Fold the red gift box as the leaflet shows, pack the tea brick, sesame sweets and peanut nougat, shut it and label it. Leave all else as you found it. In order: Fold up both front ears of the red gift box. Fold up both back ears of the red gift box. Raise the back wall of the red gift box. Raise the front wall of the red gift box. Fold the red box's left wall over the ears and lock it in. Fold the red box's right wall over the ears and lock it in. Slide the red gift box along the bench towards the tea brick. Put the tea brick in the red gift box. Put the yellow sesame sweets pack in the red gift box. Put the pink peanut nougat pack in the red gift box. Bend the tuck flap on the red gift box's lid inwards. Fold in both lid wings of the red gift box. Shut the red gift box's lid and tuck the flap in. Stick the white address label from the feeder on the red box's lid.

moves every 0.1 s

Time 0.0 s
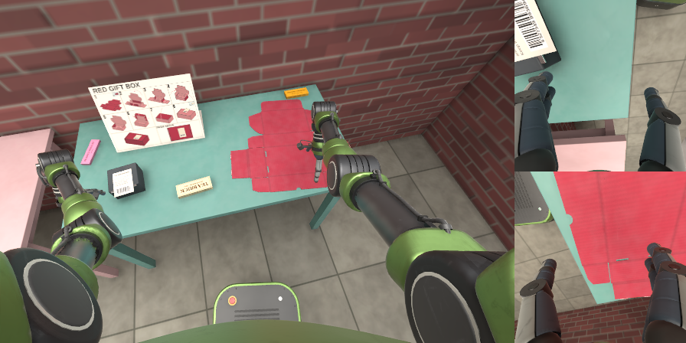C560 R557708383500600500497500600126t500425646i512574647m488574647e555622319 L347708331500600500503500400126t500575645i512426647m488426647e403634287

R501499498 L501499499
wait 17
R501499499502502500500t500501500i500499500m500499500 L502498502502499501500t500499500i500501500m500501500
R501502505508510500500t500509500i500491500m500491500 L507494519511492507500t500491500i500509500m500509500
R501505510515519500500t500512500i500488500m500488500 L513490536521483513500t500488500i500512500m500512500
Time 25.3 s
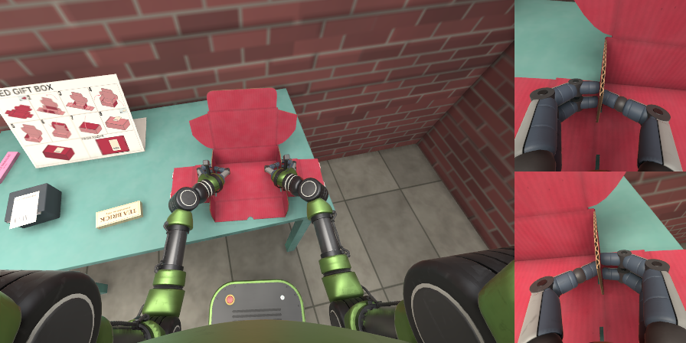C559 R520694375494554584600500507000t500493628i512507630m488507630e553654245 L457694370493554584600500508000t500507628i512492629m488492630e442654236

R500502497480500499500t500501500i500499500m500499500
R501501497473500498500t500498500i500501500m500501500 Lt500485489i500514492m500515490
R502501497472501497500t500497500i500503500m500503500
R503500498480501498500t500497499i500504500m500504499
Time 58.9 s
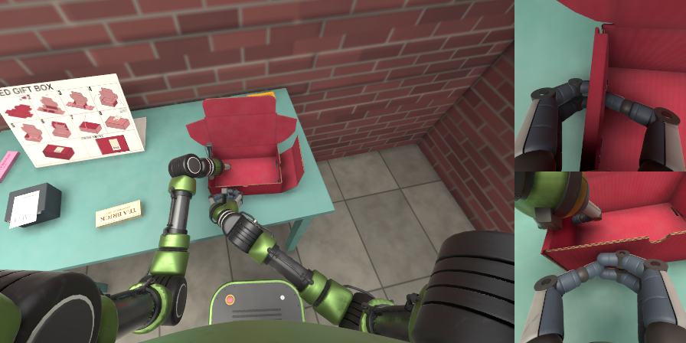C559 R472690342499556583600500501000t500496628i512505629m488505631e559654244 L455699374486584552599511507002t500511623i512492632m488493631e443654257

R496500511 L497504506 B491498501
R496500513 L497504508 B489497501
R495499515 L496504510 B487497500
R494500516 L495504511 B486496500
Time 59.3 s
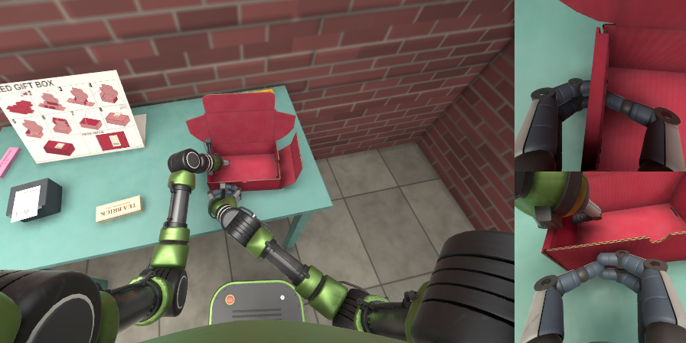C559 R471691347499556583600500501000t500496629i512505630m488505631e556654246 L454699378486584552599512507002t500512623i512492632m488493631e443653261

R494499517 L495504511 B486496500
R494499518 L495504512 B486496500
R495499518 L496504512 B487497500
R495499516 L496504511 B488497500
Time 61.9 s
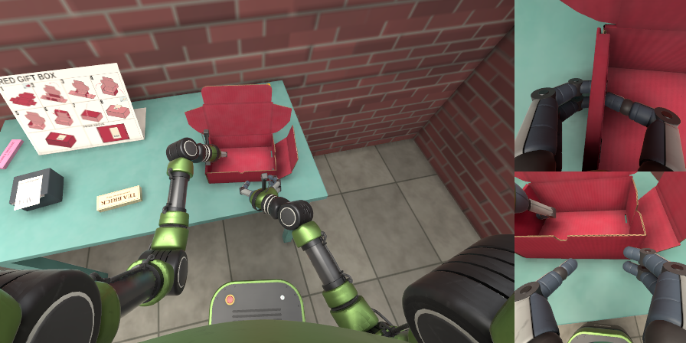C559 R500685350488558580599500515064t500459641i512540642m488540642e561652229 L451699388486584552599512507002t500512623i512492632m488493631e442651271

R566486505499493500500
R567487504499493499500
R567487504499493499500
R567488505498493499500
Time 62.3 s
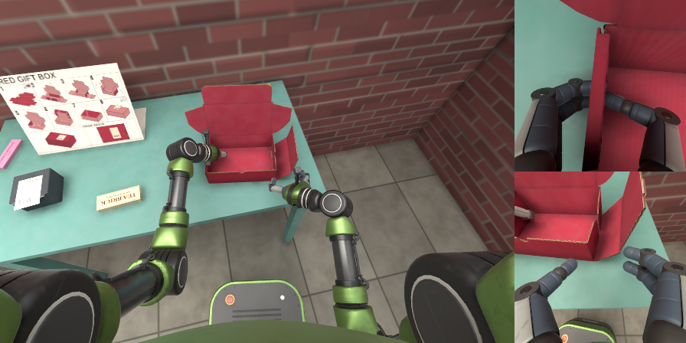C559 R526680352480560578597500525064t500459641i512540642m488540642e552652227 L451699388486584552599512507002t500512623i512492632m488493631e442651271

R562489508498493499500
R554490514498494499500
R540491523497494499500
R526492534497494499500
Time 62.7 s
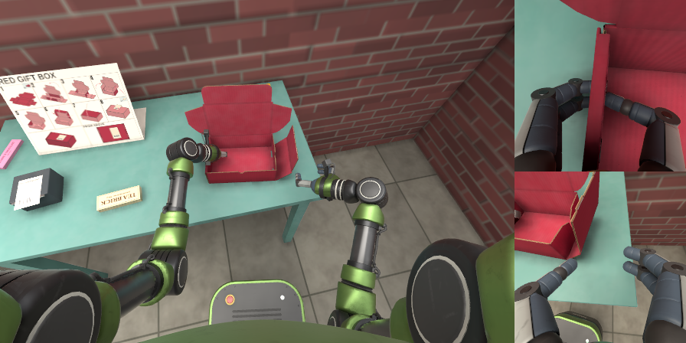C559 R545677356474561575594501533064t500459641i512540642m488540642e549654239 L451699388486584552599512507002t500512623i512492632m488493631e442651271

R513493543496494499500
R505494547497495500500
R500495537497497500500
R499496521
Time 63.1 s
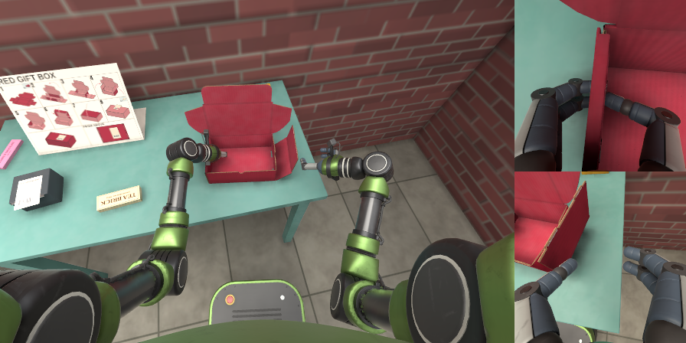C559 R548675369469564571592502538064t500459641i512540642m488540642e555654257 L451699388486584552599512507002t500511622i512492632m488493631e442651271

R499498507
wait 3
Lt500489493i500515491
R500500500
R499500501
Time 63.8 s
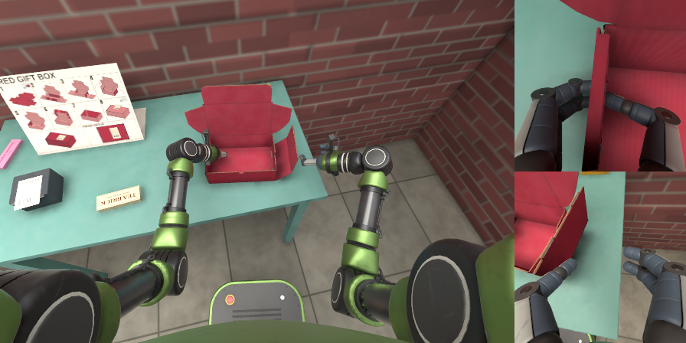C559 R548674372469564570592502539064t500459641i512540642m488540642e556654259 L451699388486584552599512507002t500511622i512492632m488493631e442651271

hold
R500500500
R500500499
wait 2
R491497497
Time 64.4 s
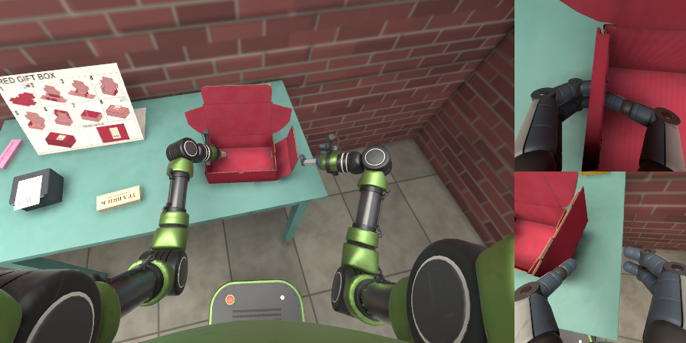C559 R548674373469564570592502539064t500459641i512540642m488540642e556654259 L451699388486584552599512507002t500511622i512492632m488493631e442651271

R479494494
R469491493498500500500
R465488495496500501500
R464489497493501503500
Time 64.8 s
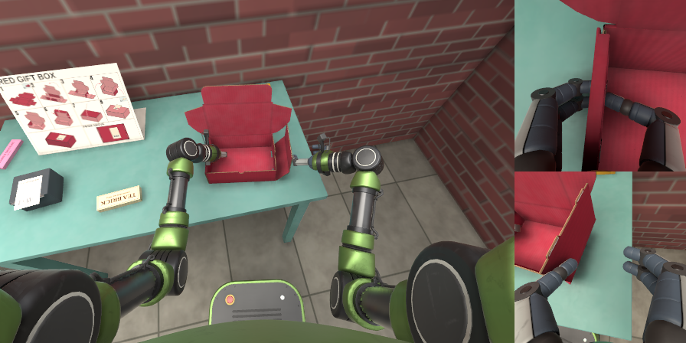C559 R540672371469566569592503539064t500459641i512540642m488540642e555654257 L451699388486584552599512507002t500511622i512492632m488493631e442651271

R463492500491502504500
R463497502488504505500
R463501503486507506500
R464506504485510508500
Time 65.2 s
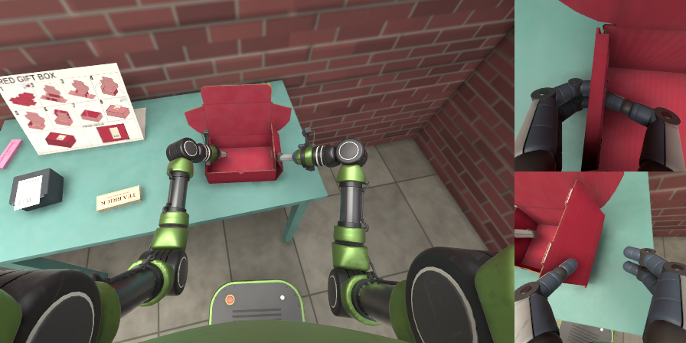C559 R527671371469573561593513533064t500459641i512540642m488540642e554654260 L451699388486584552599512507002t500511622i512492632m488493631e442651271

R465510505485513509500
R468517506488516508500
R472522506491519506500
R480520505495515504500
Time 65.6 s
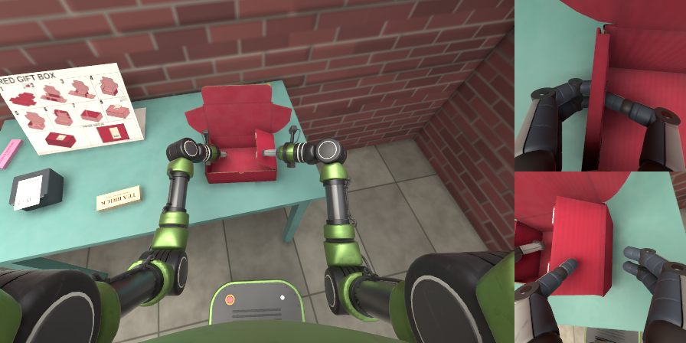C559 R517675373471579554596525516064t500459641i512540642m488540642e552654261 L451699388486584552599512507002t500511622i512492632m488493631e442651271

R490512502498509502500
hold
Rt500499501
hold
